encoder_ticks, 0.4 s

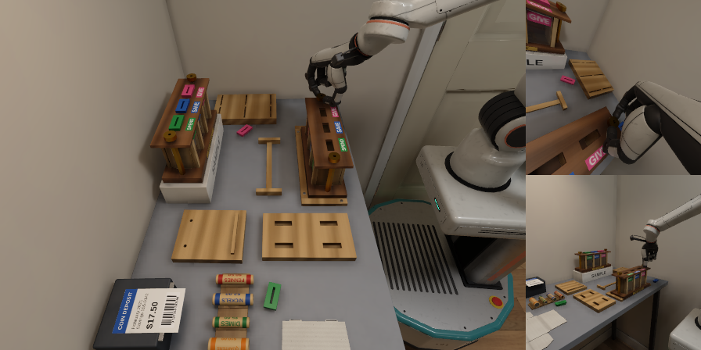R joints 3 -11 126 -56 54 61, 520 -119 131, 3 -2 -100, 60 -80 3, 10, tips 24 45 154, 25 88 155, 9 64 89, -15 60 79, -31 60 72. Torso joints 377. Base. Camera 610 644 620, 9 -67 -73, -100 -10 -3
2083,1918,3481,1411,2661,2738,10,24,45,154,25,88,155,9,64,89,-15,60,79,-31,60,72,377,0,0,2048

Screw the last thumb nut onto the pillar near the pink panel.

2011,2090,3300,1288,3094,3012,0,25,56,150,26,81,153,9,64,89,-15,61,79,-31,60,72,377,0,0,2048
